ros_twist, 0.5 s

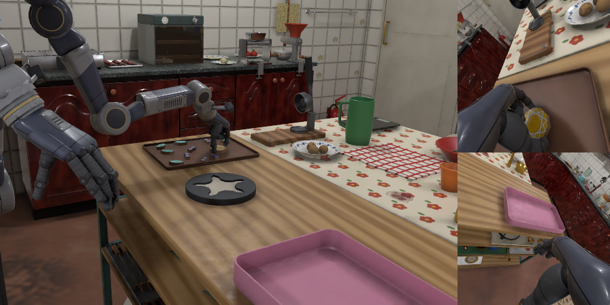R 352 -345 211, 0 0 -100, 100 0 0, 96, tips 15 -12 123, 21 106 124, 4 106 125, -13 107 122, -28 104 102. L 490 542 19, 0 0 -100, -44 -90 0, 35, tips 15 -12 124, 15 -80 125, 6 -44 68, -10 -40 60, -21 -40 55. Base. Camera 635 -970 497, -7 95 -31, 100 8 2

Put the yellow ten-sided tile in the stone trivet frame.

right_twist: {linear: {x: 0.000, y: 0.001, z: 0.000}, angular: {x: 0.00, y: 0.00, z: 0.00}}
right_gripper: {position: 0.096}
right_thumb: {thumb_x: 0.000, thumb_y: 0.000, thumb_z: 0.000}
right_index: {index_x: 0.000, index_y: 0.000, index_z: 0.000}
right_middle: {middle_x: 0.000, middle_y: 0.000, middle_z: 0.000}
right_ring: {ring_x: 0.000, ring_y: 0.000, ring_z: 0.000}
right_little: {little_x: 0.000, little_y: 0.000, little_z: 0.000}
left_twist: {linear: {x: 0.003, y: -0.030, z: 0.056}, angular: {x: 0.00, y: 0.00, z: -0.02}}
left_gripper: {position: 0.020}
left_thumb: {thumb_x: 0.000, thumb_y: 0.000, thumb_z: 0.000}
left_index: {index_x: 0.000, index_y: 0.000, index_z: 0.000}
left_middle: {middle_x: 0.000, middle_y: -0.002, middle_z: -0.008}
left_ring: {ring_x: -0.002, ring_y: -0.004, ring_z: -0.007}
left_little: {little_x: -0.001, little_y: -0.004, little_z: -0.007}
cmd_vel: {linear: {x: 0.000, y: 0.000}, angular: {z: 0.000}}
